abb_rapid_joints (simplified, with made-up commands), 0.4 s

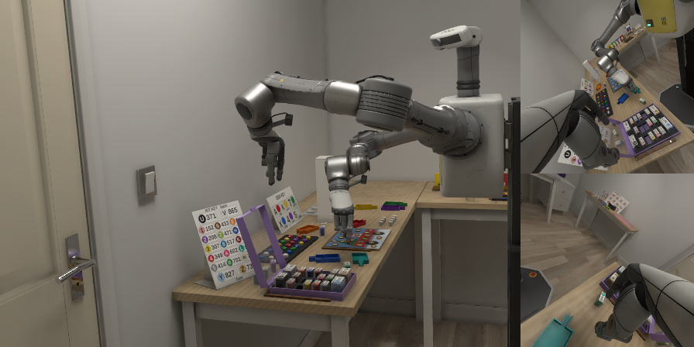R joints 66 37 -79 126 74 -51 -8, 412 70 103, -1 0 -100, -30 95 0, 29, tips 13 19 134, 16 82 135, 7 47 80, -11 43 71. L joints 72 96 -58 107 137 -75 -58, 523 393 348, 1 0 -100, -8 100 -1, 29, tips 14 -20 134, 17 -82 136, 7 -47 80, -11 -43 71. Torso joints 744. Base. Camera -17 1855 609, 37 -92 -16, -93 -36 -6
T_ROB_R: MoveAbsJ [66.2,36.6,-78.9,125.9,74.4,-51.4,-7.8], v10, fine, tool0;
T_ROB_R: g_MoveTo 29.0;
T_ROB_R: Set_thumb [13.4,19.2,134.0];
T_ROB_R: Set_index [16.1,82.1,135.4];
T_ROB_R: Set_middle [7.0,46.8,80.3];
T_ROB_R: Set_ring [-10.5,43.3,70.9];
T_ROB_L: MoveAbsJ [72.1,95.6,-58.0,106.6,136.6,-74.9,-58.0], v10, fine, tool0;
T_ROB_L: g_MoveTo 28.9;
T_ROB_L: Set_thumb [13.5,-19.5,133.6];
T_ROB_L: Set_index [16.8,-81.9,135.5];
T_ROB_L: Set_middle [6.9,-47.3,80.0];
T_ROB_L: Set_ring [-10.8,-43.3,71.3];
Set_torso [743.8];
Set_base [0.0,0.0,0.0];

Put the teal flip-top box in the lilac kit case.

T_ROB_R: MoveAbsJ [65.1,26.1,-81.9,118.3,69.6,-51.0,-7.8], v200, fine, tool0;
T_ROB_R: g_MoveTo 28.9;
T_ROB_R: Set_thumb [13.3,18.8,134.0];
T_ROB_R: Set_index [16.1,82.1,135.3];
T_ROB_R: Set_middle [7.0,46.8,80.4];
T_ROB_R: Set_ring [-10.6,43.6,70.6];
T_ROB_L: MoveAbsJ [72.2,95.5,-58.0,106.8,136.5,-74.9,-57.7], v10, fine, tool0;
T_ROB_L: Set_middle [6.9,-47.3,80.1];
T_ROB_L: Set_ring [-10.7,-43.2,71.7];
Set_base [0.1,-0.1,0.0];
